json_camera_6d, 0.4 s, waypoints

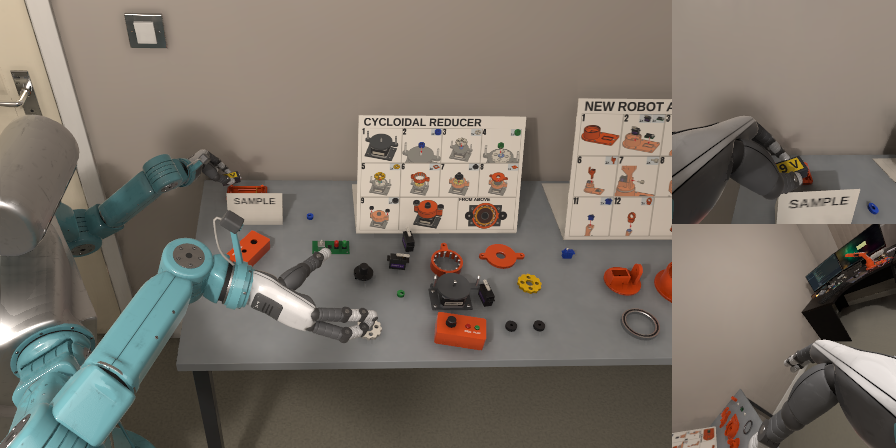R 13 87 928, 79 -22 58, 52 73 -44, 96, tips 15 -12 123, 21 106 124, 4 106 125. L -266 -118 1637, 67 37 64, 27 68 -68, 10, tips 17 -30 124, 15 -65 125, 6 -45 62. Base. Camera 1216, 4 -71 -70
{"right": {"position": [0.013, 0.087, 0.928], "rotation": [0.329, -0.645, -0.690, 0.523, 0.733, -0.436], "gripper": 0.096, "thumb": [0.015, -0.012, 0.123], "index": [0.021, 0.106, 0.124], "middle": [0.004, 0.106, 0.125]}, "left": {"position": [-0.266, -0.118, 1.637], "rotation": [0.689, -0.630, -0.358, 0.269, 0.681, -0.681], "gripper": 0.010, "thumb": [0.017, -0.030, 0.124], "index": [0.015, -0.065, 0.125], "middle": [0.006, -0.045, 0.062]}, "base": [0.000, 0.000, 0.000]}

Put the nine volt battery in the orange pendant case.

{"right": {"position": [0.013, 0.088, 0.928], "rotation": [0.329, -0.645, -0.690, 0.523, 0.733, -0.436], "gripper": 0.096, "thumb": [0.015, -0.012, 0.123], "index": [0.021, 0.106, 0.124], "middle": [0.004, 0.106, 0.125]}, "left": {"position": [-0.266, -0.117, 1.637], "rotation": [0.689, -0.630, -0.359, 0.268, 0.681, -0.681], "gripper": 0.000, "thumb": [0.018, -0.057, 0.114], "index": [0.020, -0.038, 0.114], "middle": [0.006, -0.045, 0.062]}, "base": [-0.002, 0.019, -0.027]}
